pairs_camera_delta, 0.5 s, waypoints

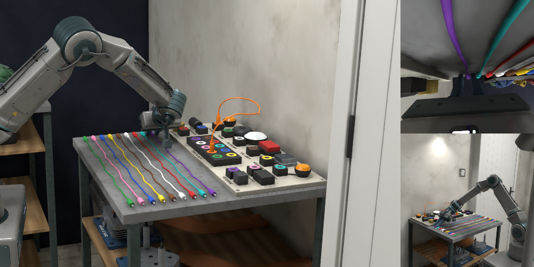R -145 -8 2018, -30 32 90, -93 9 -35, 18. Base. Camera 606, 2 -96 -29

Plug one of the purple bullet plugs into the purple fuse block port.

position x=+0 y=-7 z=-2 rotation rx=-0.1 ry=+0.0 rz=+0.0 grip=-18
